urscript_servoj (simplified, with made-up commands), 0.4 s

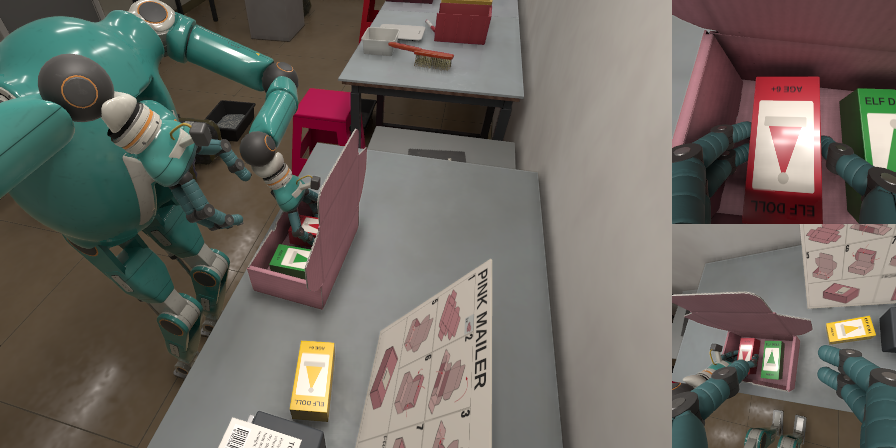R joints 71 85 -28 120 -88 78 -38, 479 -243 329, 51 28 -81, 13 -96 -25, 66, tips 0 -42 146, 12 40 147, -12 40 147. L joints 76 26 -68 97 -141 89 -8, 513 -11 41, 48 1 -88, 0 -100 -1, 58, tips 0 39 145, 12 -36 147, -12 -35 146. Torso joints 467. Base. Camera 762 -645 726, -22 68 -70, 96 27 -3
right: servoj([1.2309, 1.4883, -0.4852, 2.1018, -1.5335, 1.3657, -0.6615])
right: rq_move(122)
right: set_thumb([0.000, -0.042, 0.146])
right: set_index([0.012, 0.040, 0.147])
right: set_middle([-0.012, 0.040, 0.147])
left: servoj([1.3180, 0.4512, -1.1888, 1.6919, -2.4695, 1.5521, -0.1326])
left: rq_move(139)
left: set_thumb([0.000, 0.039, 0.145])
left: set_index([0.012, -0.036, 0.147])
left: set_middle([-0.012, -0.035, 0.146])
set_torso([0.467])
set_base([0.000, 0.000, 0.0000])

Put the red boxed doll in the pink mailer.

right: servoj([1.3157, 1.4594, -0.5916, 1.8145, -1.6506, 1.5525, -0.4952])
right: rq_move(85)
right: set_thumb([0.000, -0.051, 0.146])
right: set_index([0.012, 0.050, 0.146])
right: set_middle([-0.012, 0.050, 0.147])
left: servoj([1.3504, 0.4635, -1.1605, 1.7204, -2.4307, 1.5911, -0.1347])
left: rq_move(126)
left: set_thumb([0.000, 0.041, 0.145])
left: set_index([0.012, -0.039, 0.147])
left: set_middle([-0.012, -0.038, 0.146])
